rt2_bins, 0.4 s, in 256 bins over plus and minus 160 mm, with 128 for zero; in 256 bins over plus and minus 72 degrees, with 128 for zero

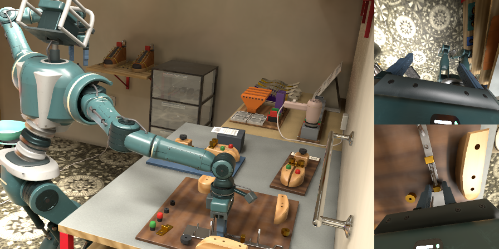R 115 -800 31, 3 -7 -100, -86 -50 1, 28. L 301 288 316, 0 0 -100, 0 -100 0, 110. Base. Camera -756 -1481 728, 68 66 -32, 72 -69 7

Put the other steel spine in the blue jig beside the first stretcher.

0 128 128 128 128 128 128 240 128 128 128 128 128 128 0 128 128 128
